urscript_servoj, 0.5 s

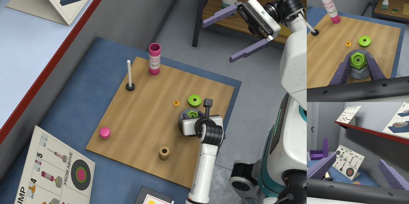R joints 63 62 -11 141 -93 55 25, 381 -98 460, 62 78 -7, 78 -61 11, 128. L joints 45 24 -55 126 -134 79 18, 409 -61 83, 34 -60 -72, -87 -49 0, 45. Torso joints 294. Base. Camera 302 650 1239, 19 -52 -84, -93 -36 1
servoj([1.1039, 1.0881, -0.1971, 2.4615, -1.6151, 0.9661, 0.4330]) # right
rq_move(0) # right
servoj([0.7914, 0.4153, -0.9681, 2.2042, -2.3374, 1.3866, 0.3175]) # left
rq_move(166) # left
set_torso([0.294])
set_base([0.000, 0.000, 0.0000])

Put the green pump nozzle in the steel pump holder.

servoj([0.7874, 0.4134, -0.9714, 2.2079, -2.3510, 1.3892, 0.3279]) # left
rq_move(128) # left
set_base([0.000, 0.000, -0.0001])
